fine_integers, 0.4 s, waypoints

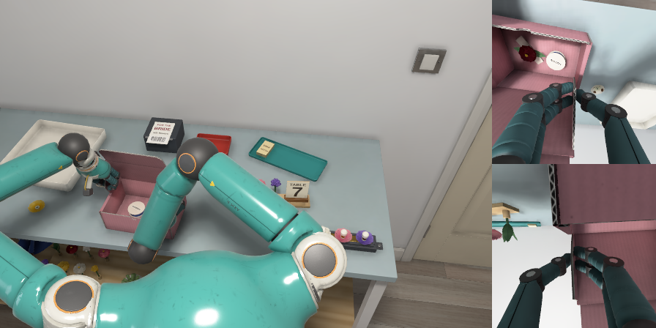R 491 41 125, 90 -36 -25, 37 93 0, 0, tips 0 -9 145, 12 6 146, -12 6 146. L 556 219 155, 33 -12 -94, 30 95 -1, 0, tips 0 8 145, 12 -7 146, -12 -7 146. Base. Camera -336 1 1068, 68 -15 -71, -22 -97 0
49083,4089,12539,3512,18006,-2661,0,0,-868,14475,1151,562,14623,-1152,646,14573,55568,21949,15472,4223,27600,-940,0,0,761,14513,1152,-715,14609,-1151,-681,14614,0,0,0

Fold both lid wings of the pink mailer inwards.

48439,3856,11282,2427,16928,-2531,0,0,618,13744,1151,-571,14077,-1152,-395,14101,54880,22636,14372,5091,26147,-1042,0,0,865,14513,1151,-805,14603,-1151,-807,14625,1,-7,0
